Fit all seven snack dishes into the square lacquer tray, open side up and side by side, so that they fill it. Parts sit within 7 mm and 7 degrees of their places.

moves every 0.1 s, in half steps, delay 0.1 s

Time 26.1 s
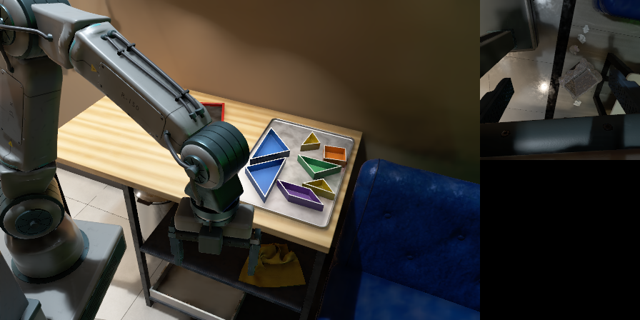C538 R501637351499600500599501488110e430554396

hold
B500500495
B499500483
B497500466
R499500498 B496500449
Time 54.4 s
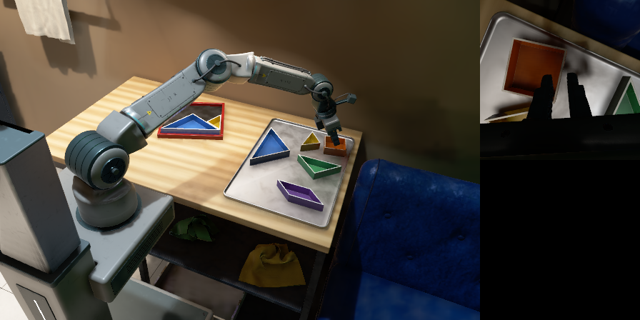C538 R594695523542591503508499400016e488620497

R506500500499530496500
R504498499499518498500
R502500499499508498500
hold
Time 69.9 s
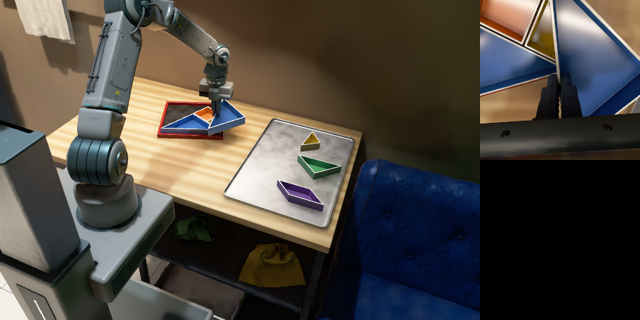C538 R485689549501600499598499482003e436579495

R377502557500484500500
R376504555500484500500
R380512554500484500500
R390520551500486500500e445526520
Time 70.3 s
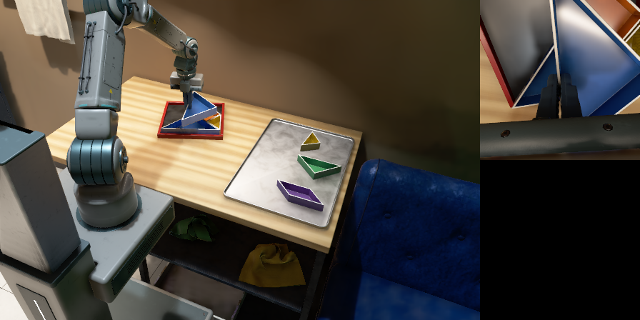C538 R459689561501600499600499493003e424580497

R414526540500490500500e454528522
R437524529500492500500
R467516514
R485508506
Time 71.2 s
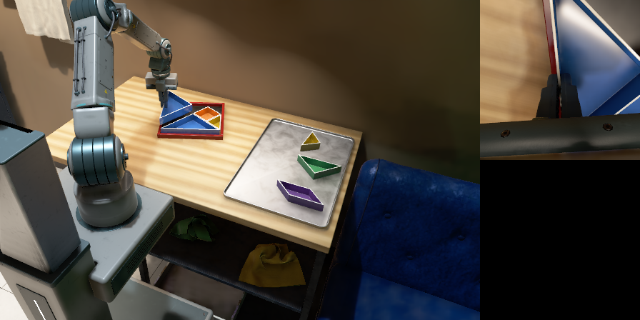C538 R437696570501600499600499502003e414587502

R501506498501500498500
R499510498
R500510500
R500514500
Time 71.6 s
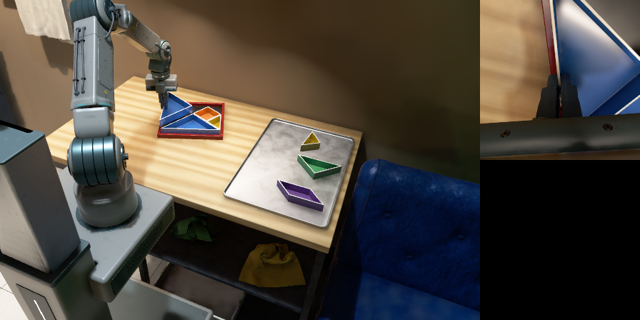C538 R437697570502600500600498502003e413587502

R500516500
R500520500
R500522500
R502522499
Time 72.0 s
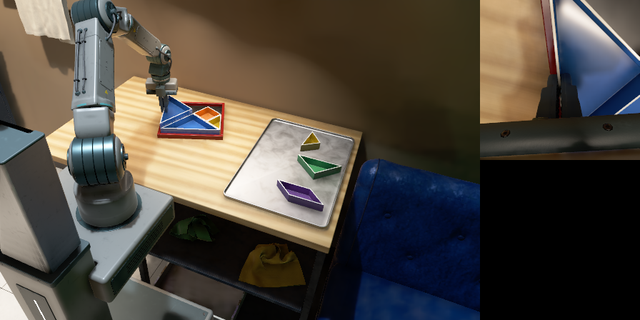C538 R437702570502600500600498502003e413589503

R500520500
R500514500
R500510500
hold
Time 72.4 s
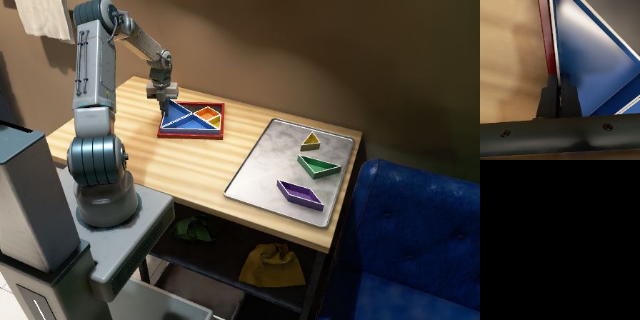C538 R437706570502600500600498502003e414591505

hold
R500502500500500500513
hold
hold
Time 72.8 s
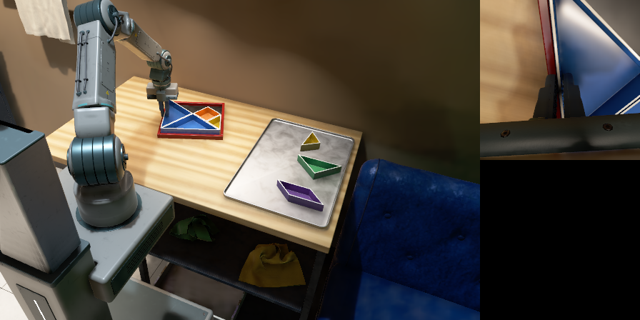C538 R438706570502600499600498502016e414591505

hold
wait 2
R500492500
R500482500
R499462498
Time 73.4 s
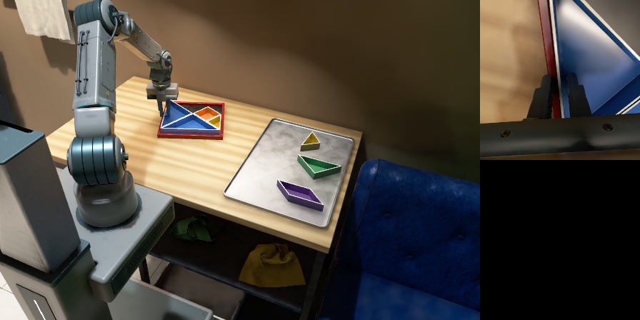C538 R437706570502600499600498502016e414591505

R501444498
R512438497
R526444495500502500500
R555462488502508501500e518478484
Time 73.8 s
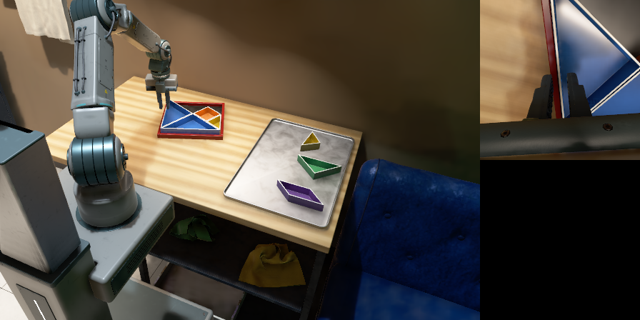C538 R438695570502600500600498502016e414586501

R584482480504510501500e533484491
R609496474506512500500
R627500469506514500500
R635500469506516500500
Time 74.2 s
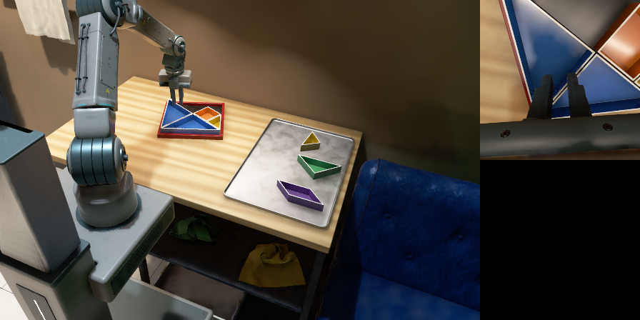C538 R454690566502600503600498496016e421582499

R635500469506516500500
R635500469508516498500
R636498467508516498500e566508497
R636498467508516498500
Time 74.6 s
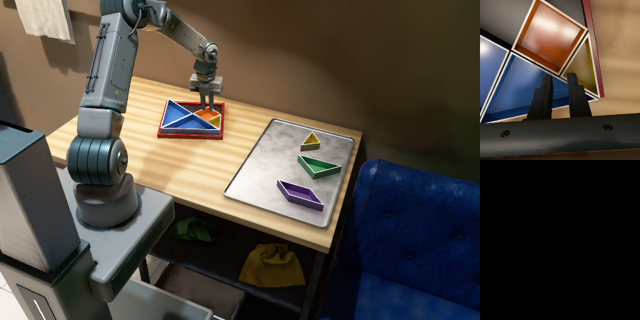C538 R483690560502600507599499484016e437581498

R637500469508514498500
R637500469508514498500
R634500467506516498500
R635498469506516498500
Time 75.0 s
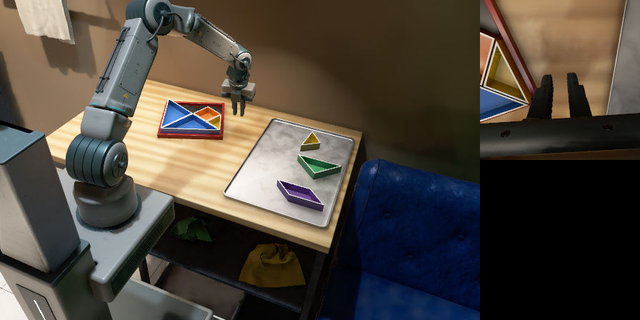C538 R512690553504599512596499473016e452585497

R637500469508516498500e575538493
R636502467508516498500
R634504467507516496500
R630510468507514496500
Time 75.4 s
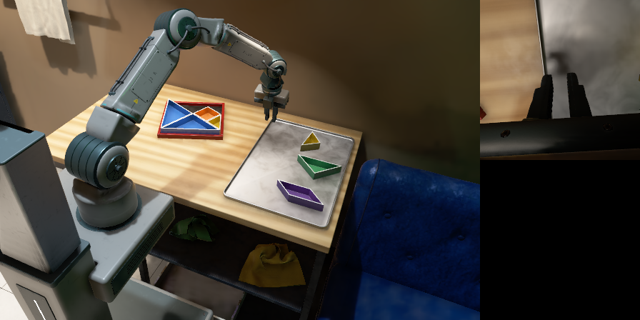C538 R541690546507598516592500462016e469593495

R623518471507514496500
R598524478506512498500
R570522484504508499500
R540516493
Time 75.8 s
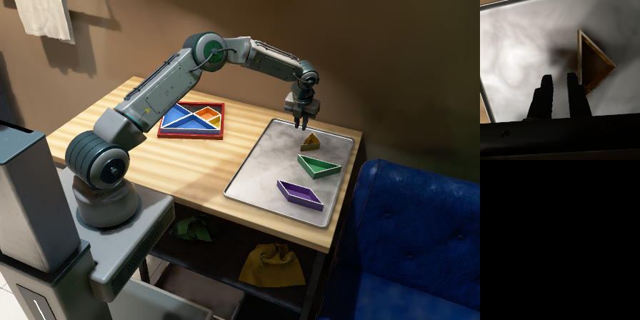C538 R566694540510597520588500452016e486606491

R516508497501502498500
hold
hold
R500500500
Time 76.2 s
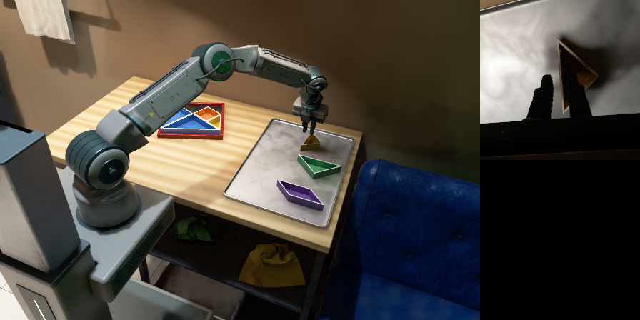C538 R572696539512597521587500451016e490610490

hold
R499506498
R501516498
R501526498
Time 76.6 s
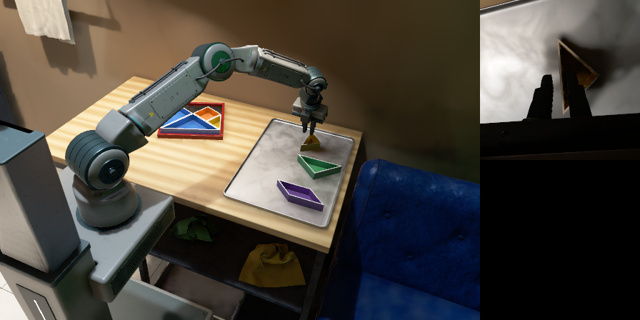C538 R572697539512597521587500451016e490610490

R500532500
R498532501
R500528500
R502520499
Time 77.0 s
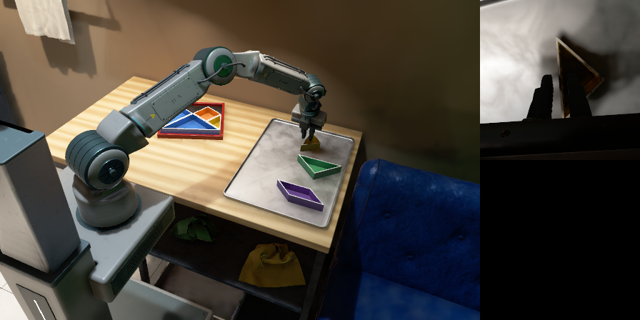C538 R572704539512597521587500451016e491613490

R500512500
R498508501
hold
hold
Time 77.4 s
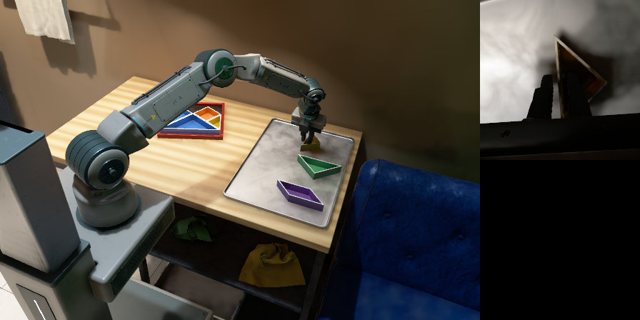C538 R572706538512597521587500451016e492615491

R500500500498502501484
hold
R500500500500500500500
hold
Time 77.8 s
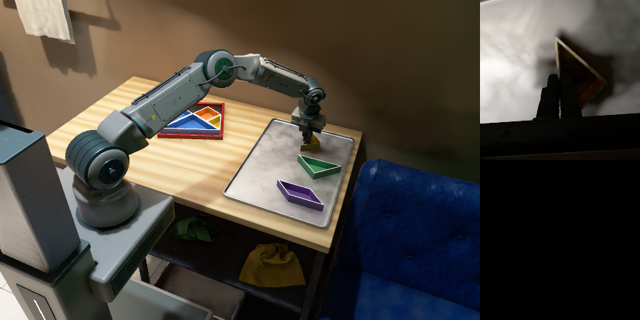C538 R572706538512597520587499450002e491615491

hold
hold
R500494500
R500484500
R500462500e492484500
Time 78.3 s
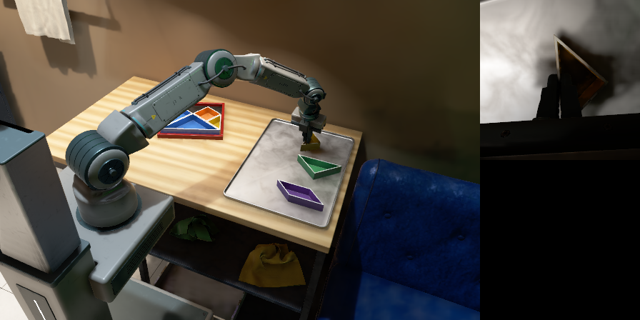C538 R572706539512597520587500450002e491615491

R500442500e487476500
R494430502
R487432504500504500500
R463452515500510500500
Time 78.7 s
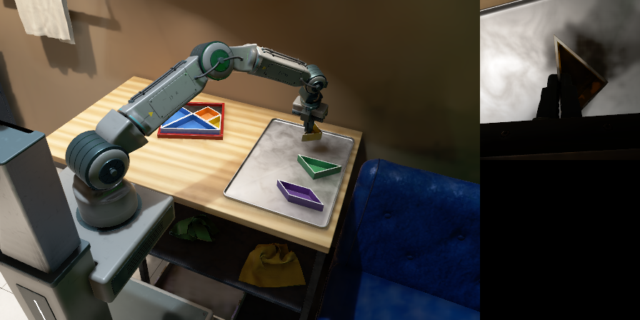C538 R571693539512597520587500450002e489610490

R439474528500516500500
R412490540500524500500
R391496548500530500500
R378500552500534500500e394464543
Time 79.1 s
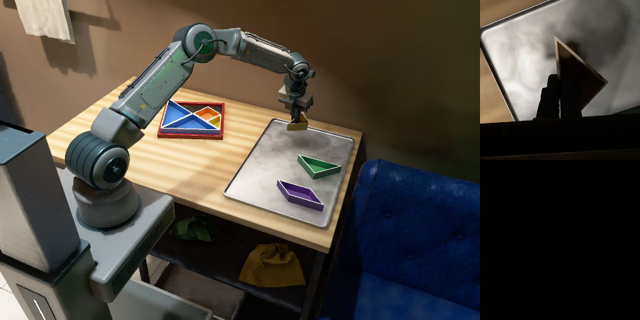C538 R556688545515597519578500438002e478600494

R374500553498534501500e389474543
R374500553498534501500e392484538
R374500553500534500500e393492533
R374500553500534500500e394500531
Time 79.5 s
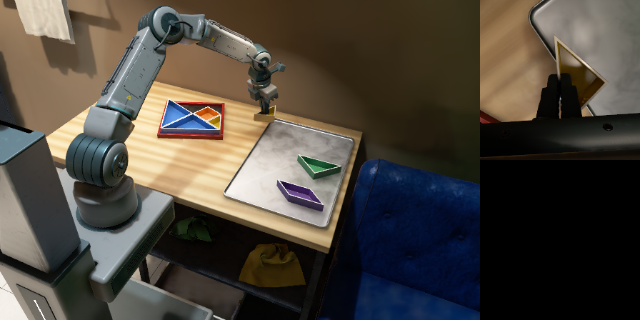C538 R530688557519597514560499420002e455594503

R374500553500534500500e395506526
R374502553498536501500
R374502553498536501500
R376502553500534500500
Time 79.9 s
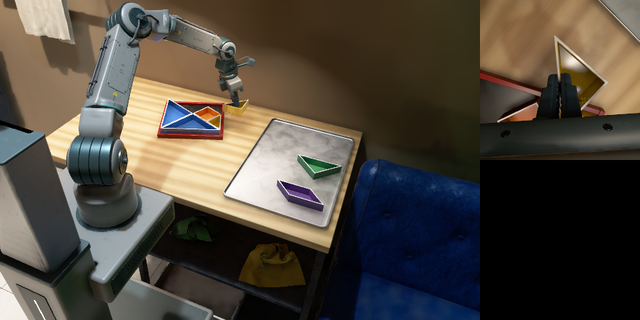C538 R503688568523597508538499407002e433595508

R375504551500534500500
R379514550500534500500e419542515
R387522548500532500500e430550516
R409528539500524500500
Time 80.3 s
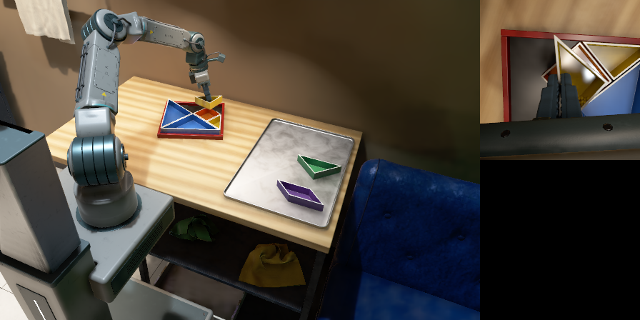C538 R477690579525597502514498401002e414602512

R437526527500518500500
R465518514501510502500
R485510506501504502500
hold
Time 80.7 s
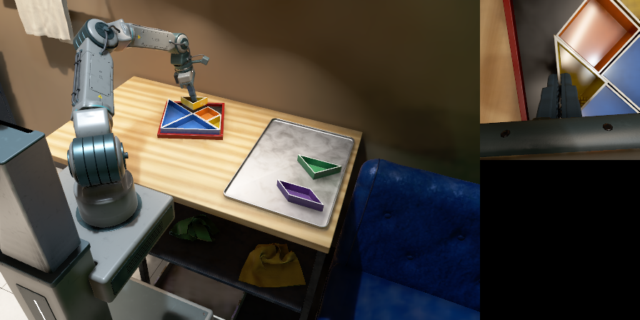C538 R465695584524597499503498400002e406609514

R500500500
hold
hold
R502502499
R500506500
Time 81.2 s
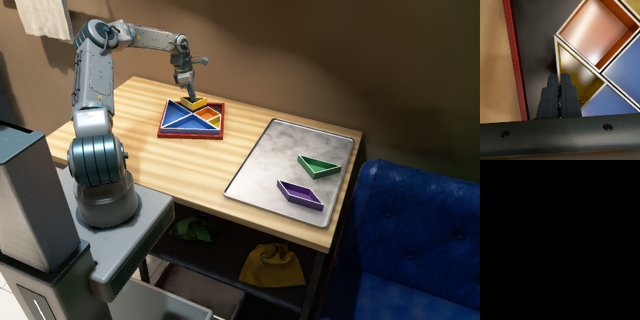C538 R464695584524597499502498400002e406609514

R500510500
R500512500
R500514500
R499516498
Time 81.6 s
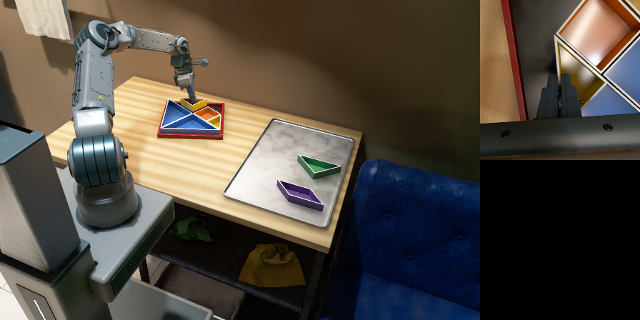C538 R464697584524597499502498400002e406610514

R499520498
R500522500
R502524499
R500522500
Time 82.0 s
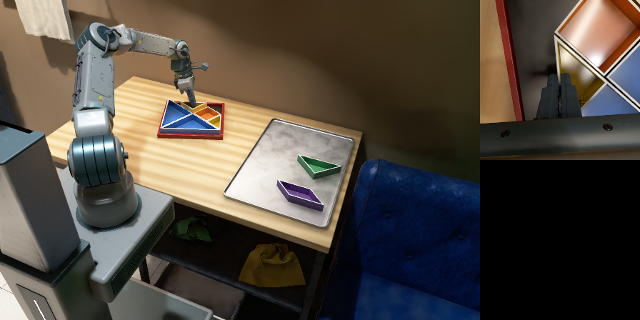C538 R464701584524597499502498400002e406612515

R500516500
R500508500
R500504500
hold
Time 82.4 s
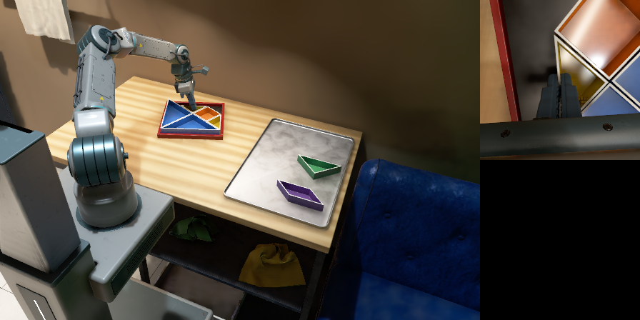C538 R464705584524597499502498400002e407614516

hold
R500500500500500500513
hold
hold
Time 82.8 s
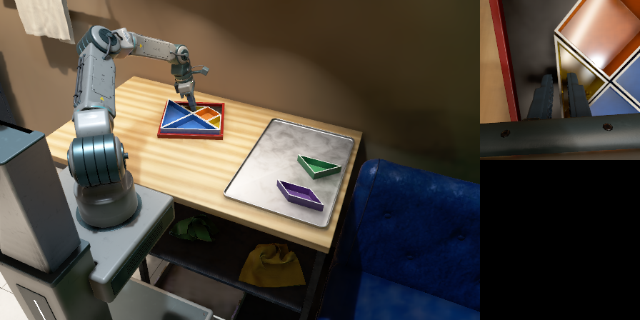C538 R464705584524597499503498400015e407615516

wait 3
R500494500
R500484500
R500464500
R501446498
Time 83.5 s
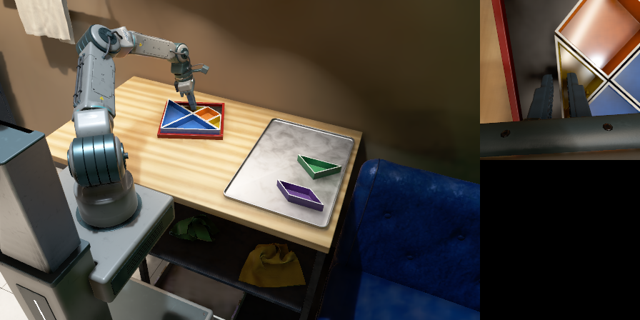C538 R464703584524597499503498400015e407614516

R507438490
R517444480501502502500e500466485
R534462461499504502500
R553482439499506504500
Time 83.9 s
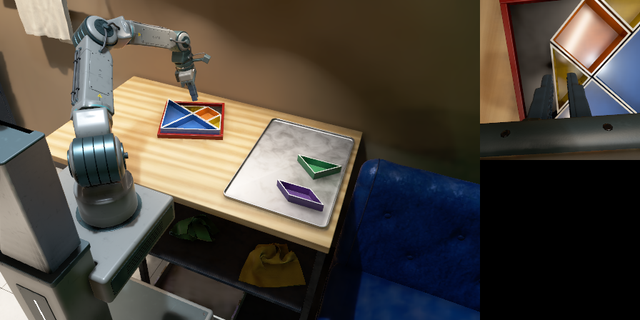C538 R467691581524597499502499400015e407607513

R572494417500508506500
R582498403500510506500
R587500400500510506500
R587500398502510506500e547462482
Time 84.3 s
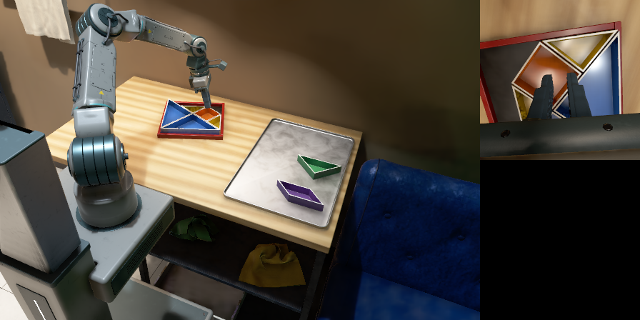C538 R482690563519598497496498400015e412597509

R587500398502512506500
R587500398500512506500
R589500399500510506500
R589500397500510506500
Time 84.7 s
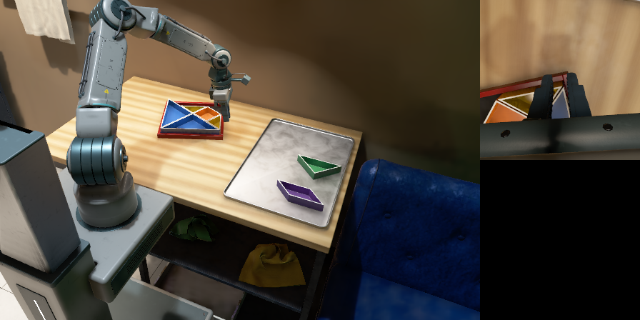C538 R501690541514599497488499401015e424589505

R587500398500510506500
R587500400502510506500e572490481
R587500398502510506500
R587498398502510506500
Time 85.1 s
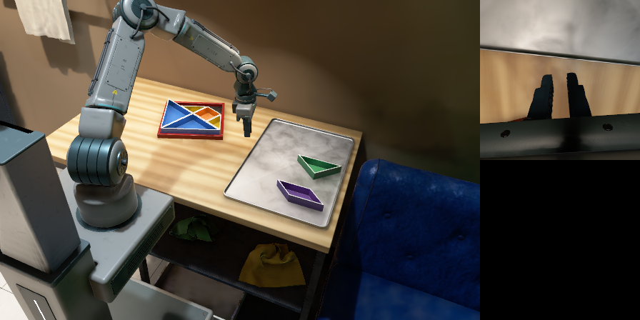C538 R519690519509600497480499402015e440585500

R587498398502510506500
R589500397502510506500
R587504400502510506500
R587506400501510504500e584522474
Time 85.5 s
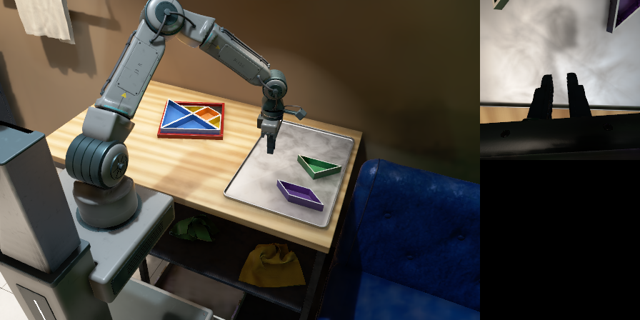C538 R538690497505600498473499404015e458585494

R584512403501510504500e584530474
R576520409502510506500
R560524428501508504500
R544522450501506502500
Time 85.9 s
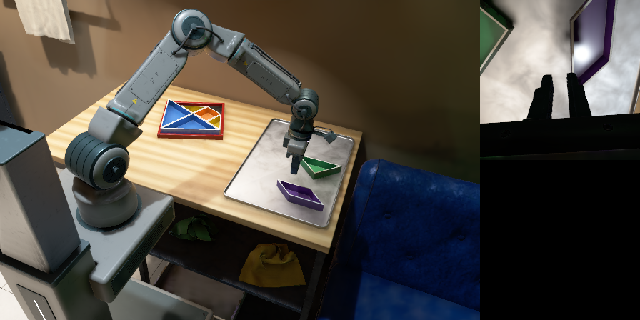C538 R555693477500600499466499406015e476591488

R522516475
R509508489
R503502497
hold
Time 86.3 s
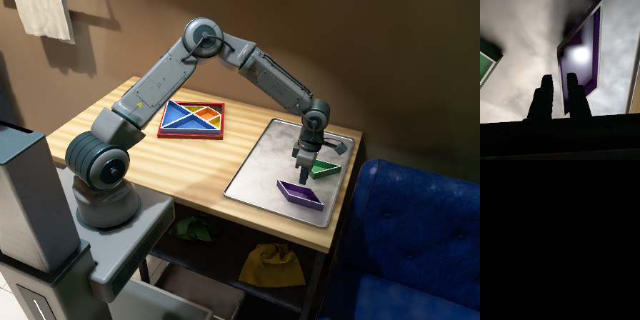C538 R560696472500600499465499406015e484594484

hold
hold
R498512501
R498524501
R500530500
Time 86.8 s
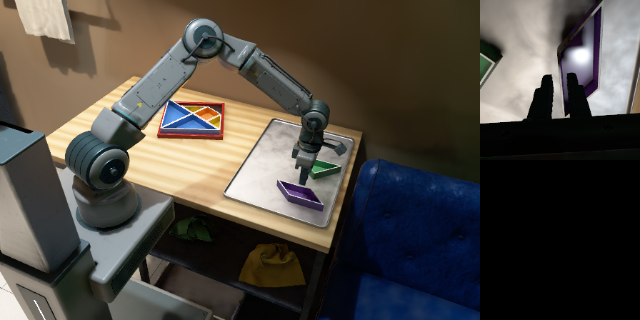C538 R559698472500600499465499406015e484595485

R500530500
R500528500
R499524498
R500518500
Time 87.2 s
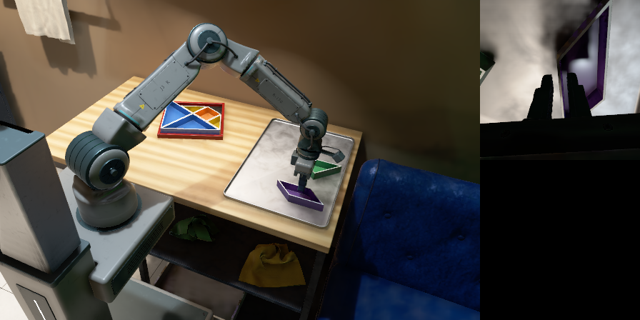C538 R560704472500600499465499406015e486598485

R498512501
hold
hold
R500500500500500500485
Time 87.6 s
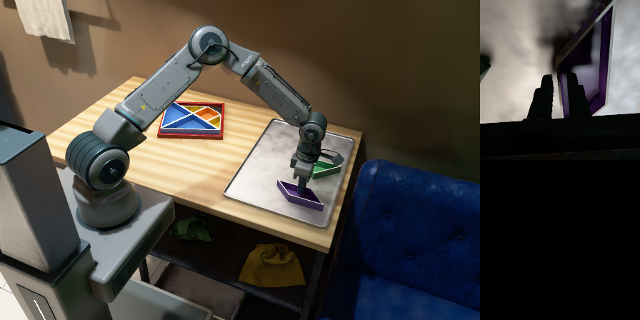C538 R559706472500600499465499406015e487599485

hold
hold
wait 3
R500494500
R500484500
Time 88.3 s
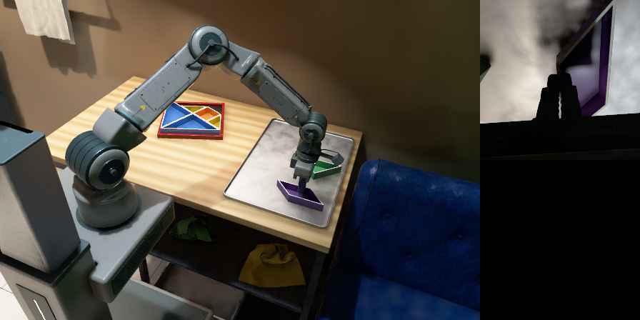C538 R559706472500600499465499407003e487599485

R500462500
R498442501e481474499
R497432503e477470498
R491436511e473470500
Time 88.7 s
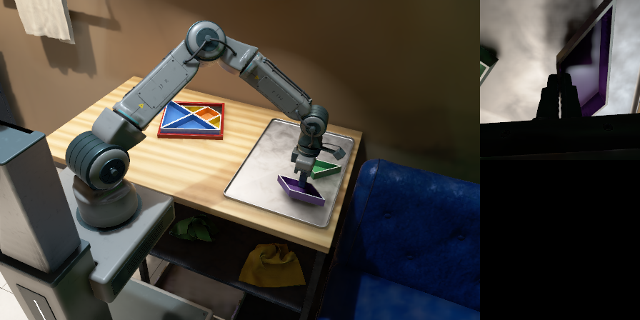C538 R559699472500600499465499406003e484595485

R475454530500498500500e465474508
R457476552500496500500
R437490577500494500500
R423496593500492500500
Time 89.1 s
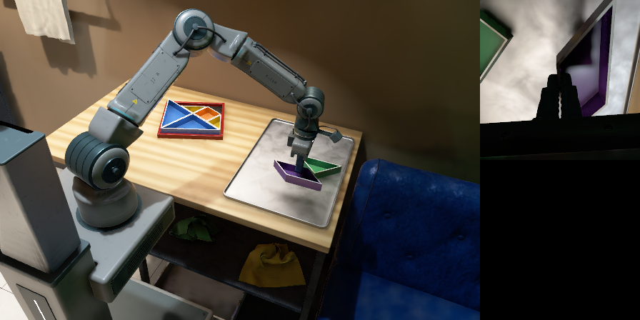C538 R554689479500600499466499406003e477589487

R415500602498490501500
R412500607499490502500e425490536
R412500607501490502500e425494534
R412500607500490500500
